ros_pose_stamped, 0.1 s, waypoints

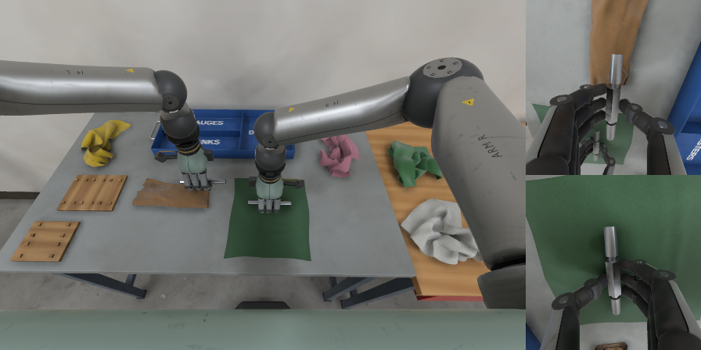R 479 -19 23, -1 -1 -100, -100 2 1, 16, tips 0 -16 144, 23 17 146, 0 17 146, -23 17 146. L 516 187 94, 0 -1 -100, 100 0 0, 16, tips 0 16 144, 23 -17 146, 0 -17 146, -23 -17 146. Base. Head 0 54. Camera 130 1 665, 58 0 -82, 0 -100 0
right_pose: {position: {x: 0.4787, y: -0.0193, z: 0.0232}, orientation: {x: 0.699, y: -0.715, z: 0.000, w: 0.004}}
right_gripper: {position: 0.0159}
right_thumb: {thumb_x: 0.0000, thumb_y: -0.0164, thumb_z: 0.1437}
right_index: {index_x: 0.0230, index_y: 0.0173, index_z: 0.1463}
right_middle: {middle_x: 0.0000, middle_y: 0.0172, middle_z: 0.1462}
right_ring: {ring_x: -0.0230, ring_y: 0.0169, ring_z: 0.1463}
left_pose: {position: {x: 0.5163, y: 0.1867, z: 0.0941}, orientation: {x: 0.708, y: 0.706, z: -0.003, w: 0.001}}
left_gripper: {position: 0.0160}
left_thumb: {thumb_x: 0.0000, thumb_y: 0.0163, thumb_z: 0.1440}
left_index: {index_x: 0.0230, index_y: -0.0174, index_z: 0.1457}
left_middle: {middle_x: 0.0000, middle_y: -0.0174, middle_z: 0.1463}
left_ring: {ring_x: -0.0230, ring_y: -0.0170, ring_z: 0.1459}
base: {forward: 0.0000, left: 0.0000, turn_left: 0.000}
head: {pan: -0.001, tilt: 0.949}

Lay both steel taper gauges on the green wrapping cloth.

right_pose: {position: {x: 0.4786, y: -0.0186, z: 0.0203}, orientation: {x: 0.701, y: -0.713, z: 0.000, w: 0.003}}
right_gripper: {position: 0.0013}
right_thumb: {thumb_x: 0.0000, thumb_y: 0.0013, thumb_z: 0.1358}
right_index: {index_x: 0.0230, index_y: 0.0058, index_z: 0.1424}
right_middle: {middle_x: 0.0000, middle_y: 0.0076, middle_z: 0.1432}
right_ring: {ring_x: -0.0230, ring_y: 0.0061, ring_z: 0.1424}
left_pose: {position: {x: 0.5161, y: 0.1875, z: 0.0949}, orientation: {x: 0.708, y: 0.706, z: -0.005, w: 0.001}}
left_gripper: {position: 0.0009}
left_thumb: {thumb_x: 0.0000, thumb_y: 0.0000, thumb_z: 0.1373}
left_index: {index_x: 0.0230, index_y: -0.0085, index_z: 0.1427}
left_middle: {middle_x: 0.0000, middle_y: -0.0075, middle_z: 0.1430}
left_ring: {ring_x: -0.0230, ring_y: -0.0054, ring_z: 0.1412}
base: {forward: 0.0002, left: -0.0005, turn_left: 0.000}
head: {pan: -0.003, tilt: 0.949}
